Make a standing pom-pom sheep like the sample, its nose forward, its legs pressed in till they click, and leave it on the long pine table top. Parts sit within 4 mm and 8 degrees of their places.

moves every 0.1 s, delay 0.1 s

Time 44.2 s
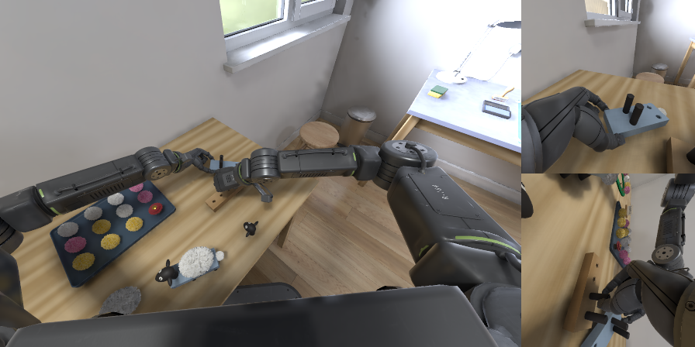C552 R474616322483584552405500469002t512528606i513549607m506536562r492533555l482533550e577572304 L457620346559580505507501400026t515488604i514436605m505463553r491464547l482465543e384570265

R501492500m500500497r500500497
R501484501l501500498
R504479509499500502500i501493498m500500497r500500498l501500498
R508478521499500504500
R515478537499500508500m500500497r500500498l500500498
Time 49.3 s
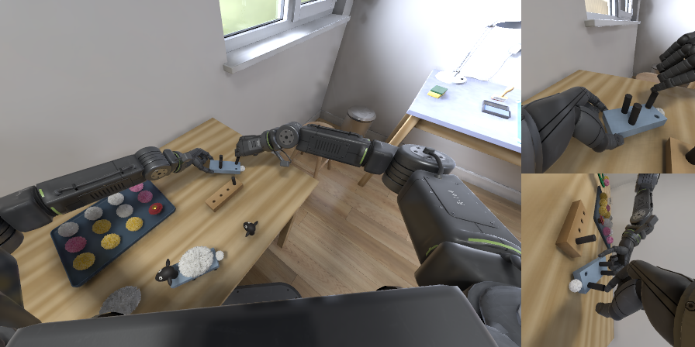C552 R485614354466580550407480468012t512522605i512557605m505537562r492534555l482532550e583574301 L457620346559580505507501400026t513487604i511435605m505463553r491464547l482465543e384570266

Ri501500500
hold
hold
hold
R497511498e496499502
R496512497
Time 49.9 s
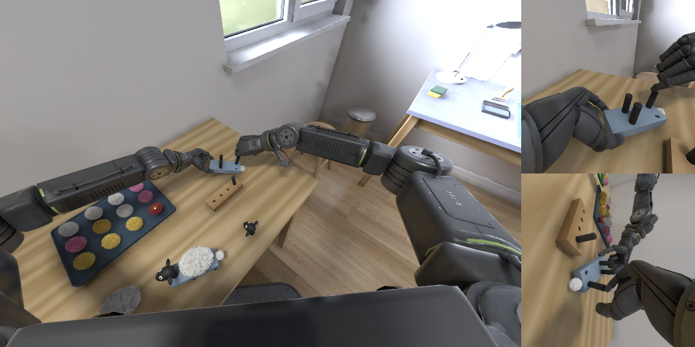C552 R485614354465579550407479468012t512522605i512557605m505537562r492534555l482532550e583574302 L456621347559580504507500400026t514487604i513435605m505463553r491464547l482465543e384570266

R495512496i501499501
R495513496
hold
Ri501501501
hold
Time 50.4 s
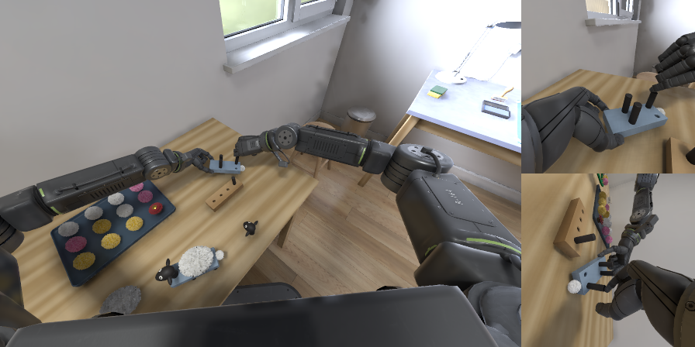C552 R484614354465579550407479468012t512522605i512556605m505537562r492534555l482532550e582573302 L456620347559580504507500400026t514487604i513435605m505463553r491464547l482465543e384570266

hold
R499504498
R498494496
R497487486500500495500
R494482473501500493500
R492481454502501489500i501502501
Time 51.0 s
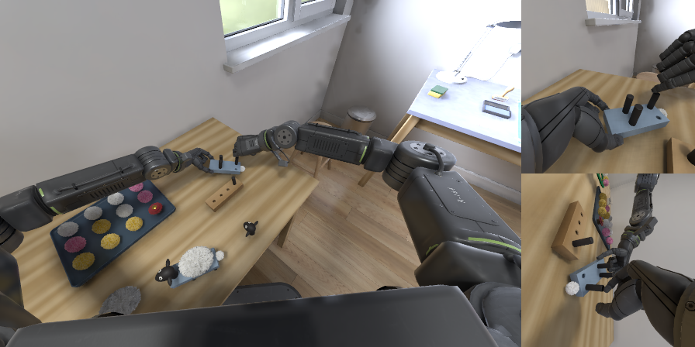C552 R483611350468581550407483468012t512522605i513556606m505537562r492534555l482532550e583569302 L457620346559580504507500400025t509486604i515435606m505463553r491464547l482465543e384570265

R490483440502501487500i499501500 Lt505464488i502537485
R490488438502501487500 Lt509464488
R491493445501501489500
R494499460501501492500
R496504474
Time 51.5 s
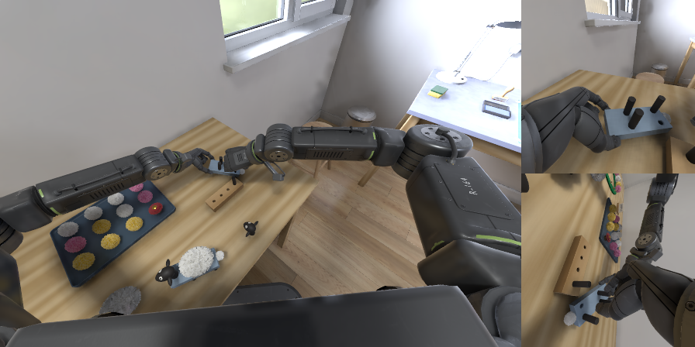C552 R480607331480583552405497469012t512522605i513557606m505537562r492534555l482532550e583563304 L457620346559580505507501400025t509486604i516435606m505463553r491464547l482465543e384570265

R498505486500500497500 Lt509464488
hold
hold
hold
hold
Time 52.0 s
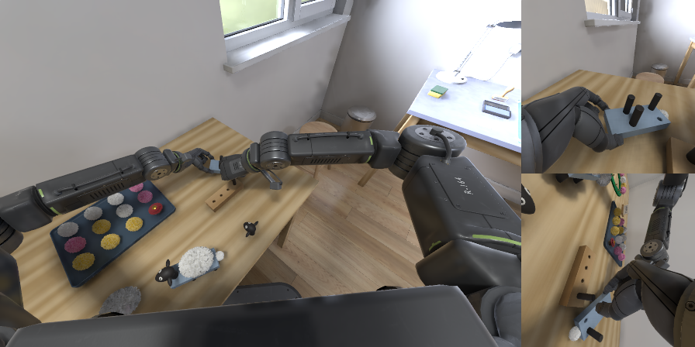C552 R479608326484584552405501469012t512522605i513557606m505537562r492534555l482532550e581563304 L457620346559580505507501400026t513487604i515435606m505463553r491464547l482465543e384570265

hold
hold
R501506500
R501512501500500501500 Lt505463487
R500517502
R500519503
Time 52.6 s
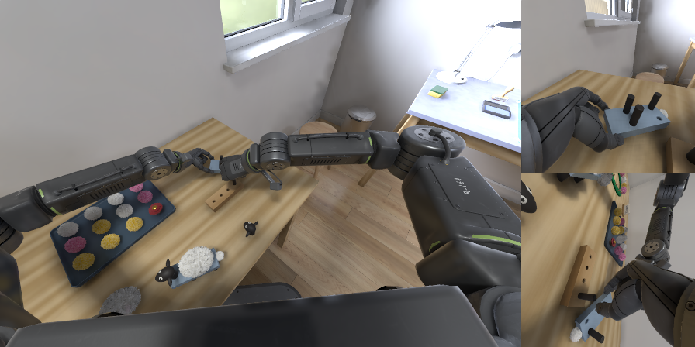C552 R479610327483584552405500469012t512522605i513557606m505537562r492534555l482532550e581564304 L457620346559580505507501400026t513487604i515435605m505463553r491464547l482465543e384570265

R500517502
R500514502
R500510500
hold
hold
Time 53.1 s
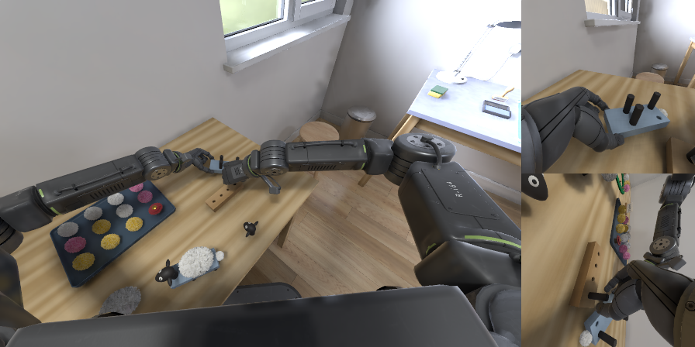C552 R479616328483584552405500469012t512522605i513557606m505537562r492534555l482532550e581568303 L457620346559580505507501400026t514487604i515435605m505463553r491464547l482465543e384570265

Rt500503500i500496500
Rt500506500i500493500
hold
Rt500505500i501493500 Lt505463487
Rt500505500i501493500
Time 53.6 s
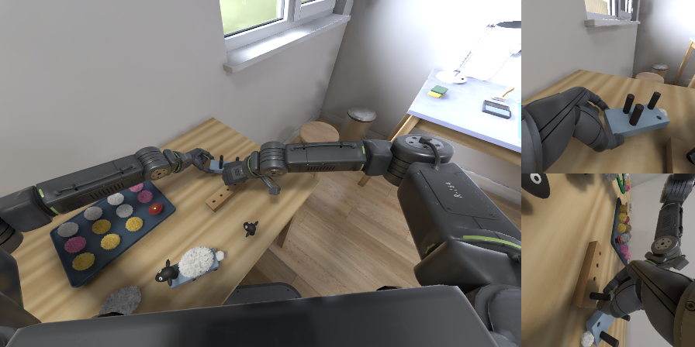C552 R479617328483584552405500469005t512527605i513551606m505537562r492534555l482532550e581568303 L457620346559580505507501400026t514487604i515435605m505463553r491464547l482465543e384570265

Rt500501499i500496499
Rt501506498i501493497m500500499
Rt501508497i501492496m500500497r500500497l501500498
R501498499t501510497i501492497
R501491499t501509498m500500497l501500498
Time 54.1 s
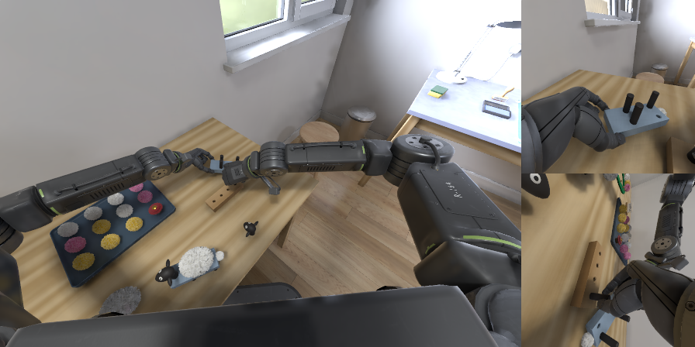C552 R479617328483584552405500469002t513528604i513548605m505537560r492534553l482532549e581568303 L457620346559580505507501400026t516487604i514435605m505463553r491464547l482465543e384570265

R501483501499500501500m500500497r500500498l500500498
R504478510499500503500t500507498i501493498r500500498
R507475520497500507500t501505499i501494499m500500498l500501499e508482500
R511474534496499511500r499501499
R513474544495499515500
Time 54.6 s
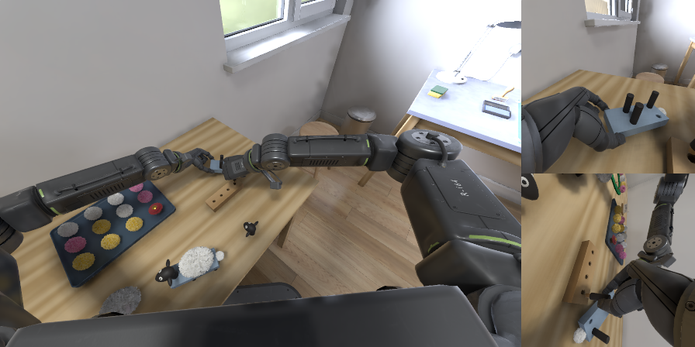C552 R480611330481584551405497469002t512528605i513549606m505537557r492534551l482533546e582565304 L457620346559580505507501400026t516487604i514435605m505463553r491464547l482465543e384570265

R511486543496499515500t501506498i501494498
R507500535497500513500
R503511521
R500514510
R499511503500500502500
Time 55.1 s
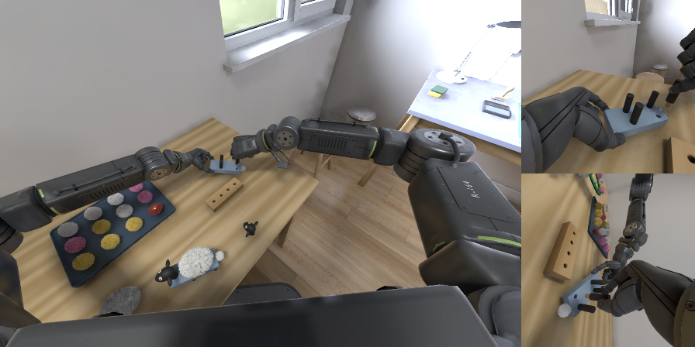C552 R482607344466582546407480468002t513528605i513548606m505537556r491535550l482533546e585565302 L457620346559580505507501400026t516487604i514435605m505463553r491464547l482465543e384570265

hold
hold
hold
hold
hold
hold
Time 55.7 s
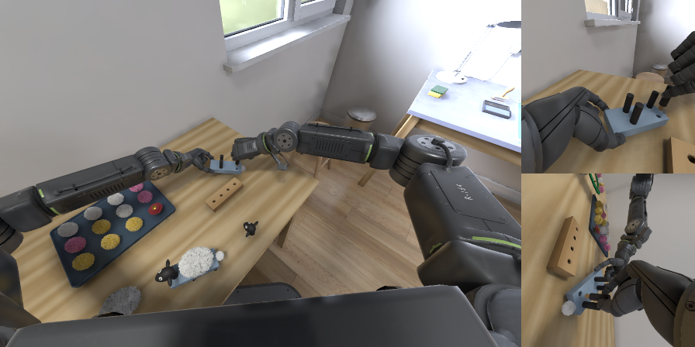C552 R482610345465582546408478468002t513528605i513548606m505537556r491535550l482533546e584568302 L457620346559580505507501400026t516487604i514435605m505463553r491464547l482465543e384570265

R500499498 Lt502463487
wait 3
R500503497501501501500
R500507495503501502500
R499510495
R499511495
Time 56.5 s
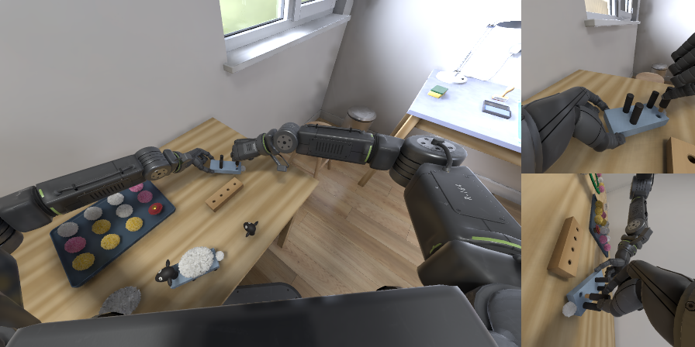C552 R482611344464581547408478469002t513528605i513548606m505537556r491535550l482533546e585568302 L457620346559580505507501400026t516487604i514435605m505463553r491464547l482465543e384570265

R498511497
R498510498t501505499i501496499m500500501
Rt500502500i500499500m500500501
Rt500499500i500501500m500500499
Rt500498500i500501500m500500499
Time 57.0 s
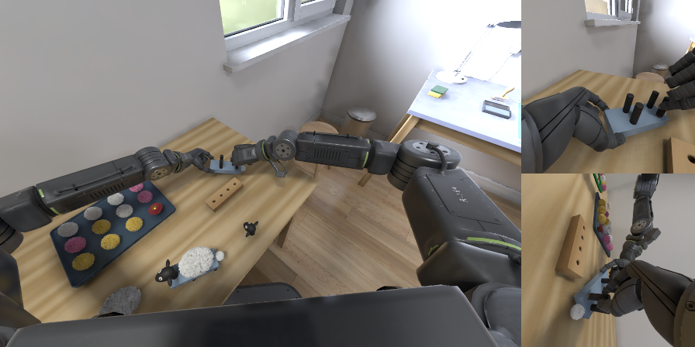C552 R481615344464580548408477469003t513528605i514549606m505537557r491535550l482533546e584571301 L457620346559580505507501400026t516487604i514435605m505463553r491464547l482465543e384570265

Rt500498500i500502500
Rt500498500
Rt500495500i499507500m500500501r500500501l500500501 Lt501463487
Ri499507499m500499503r500500502
Rt500498500i499505499m500500504r500500502l500499502
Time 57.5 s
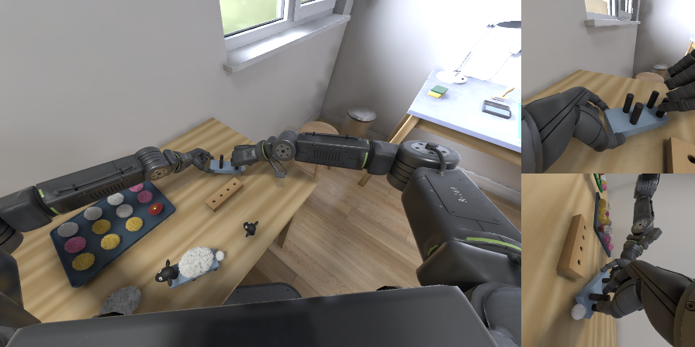C552 R481615344464580548408477469010t512523605i513554606m505537557r491535551l482533547e584571301 L457620346559580505507501400026t515487604i514435605m505463553r491464547l482465543e384570265

Rm500500504l500499502
R501498498m500500502r500500502
R502491499i500499500m500500502l501500502
R505484500i500499500
R511483502r500500501l500500501
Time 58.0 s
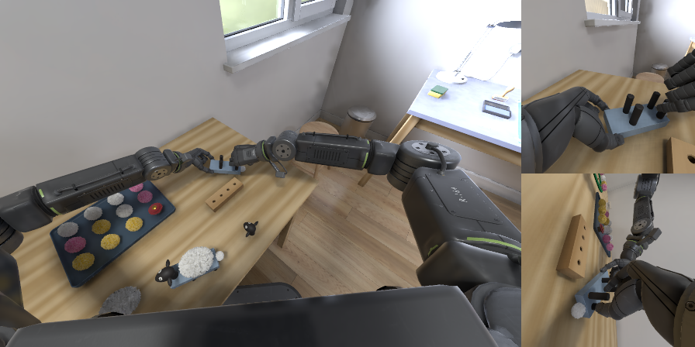C552 R481615344464580548408477469012t512522605i513557605m505536561r491535554l482532549e584570301 L457620346559580505507501400026t514487604i514435605m505463553r491464547l482465543e384570265

R516487504e511494496
R515496504r500499501e509498496
R512504503
R506509500
R502509498
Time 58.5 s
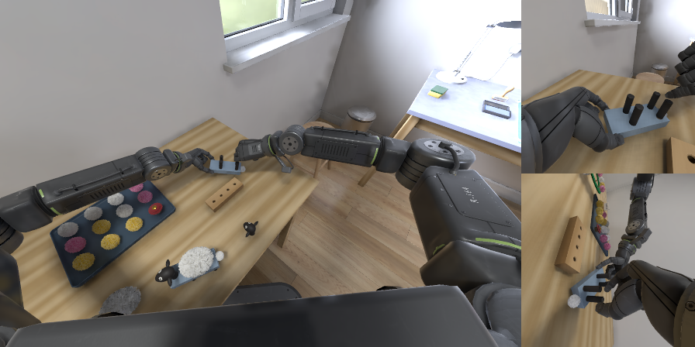C552 R486612345464580548408477469012t512522605i513557605m505536562r491534555l482532550e588569300 L457621346559580505507501400026t514487604i514435605m505463553r491464547l482465543e384570265

R500509497
R500510496 Lt504463487
R499512496
R499513497
R499513498
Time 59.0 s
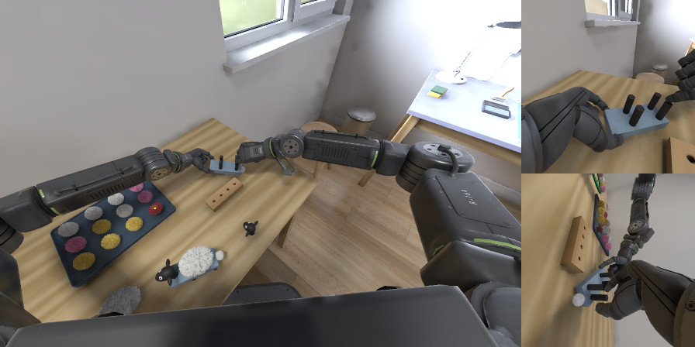C552 R486613345463579549408476469012t512522605i512558605m505537562r491534555l482532550e588570300 L457620346559580505507501400026t512487604i515435605m505463553r491464547l482465543e384570266

Ri501498500 Lt507463487
hold
hold
R499502500 Lt507469491i502530490l500499500
R501493500i501497501 Lt506475494i500525493
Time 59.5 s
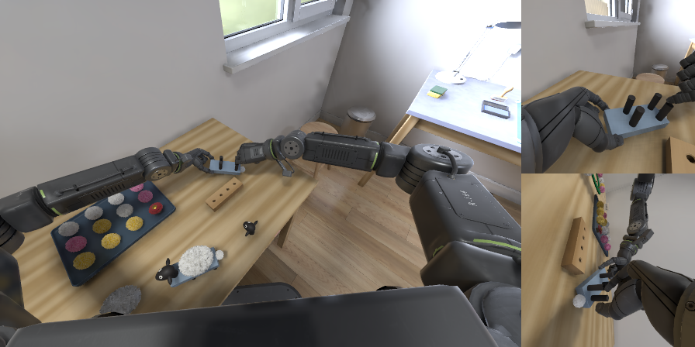C552 R486613345462579549408475469013t512522605i512558605m505537562r491534555l482532550e588571300 L456621347559580506507502400026t512487604i515436605m505463553r491464547l482465543e384570266

R513486500 Lt506479496i498521495
R530480498i501497500 L501498499t505482497i498518496
R548476497500501499500e536487480 L503489498t503484497i501515497
R561474495498503499500i500501500e544486472 L505479498499500501500t499485498i502513498
R563468495495508500500e545480469 L508468499t497487498i502512498
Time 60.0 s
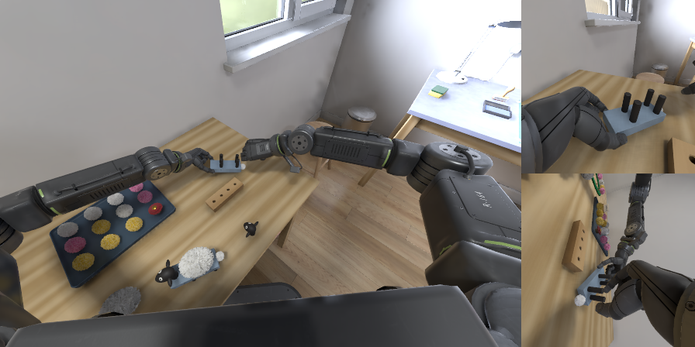C552 R493609344464580548408477469011t512522605i513554606m505537562r491534555l482532550e594568296 L457620346559580505507501400027t518488604i511436605m505463553r491464547l481465543e384569265

R560460496491513500500e542473469 L512461500498500500500t497487499i502511499
R553452495488518499500 L517453501t498488499
R547448495485521499500 L521448501
R539451495486521499500 L522448502500500500500i501511498
R532458496487519500500 L518452503500500502500e508482516
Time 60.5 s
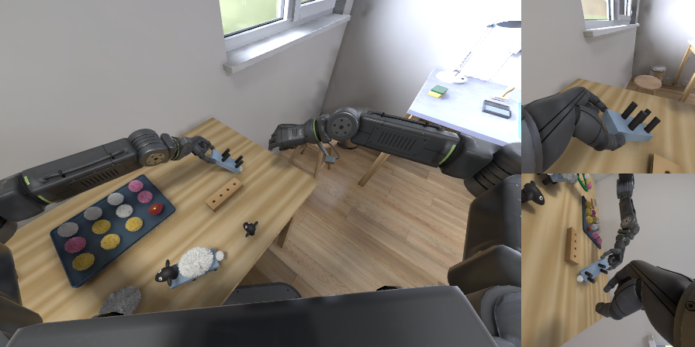C552 R515594343472585544404475487012t512522605i513556606m505537562r491534555l482532550e610558285 L461605346559581503507499400027t515488605i512435606m505463553r491464547l481465543e384564268

R523469497491514500500 L509460511500502508500t499489498e511478520
R515479498494510500500 L499468519501504514500t499489499
R508488498 L490476527501505520500
L484482532502506524500i502510499
R501497499 L481486534502506526500
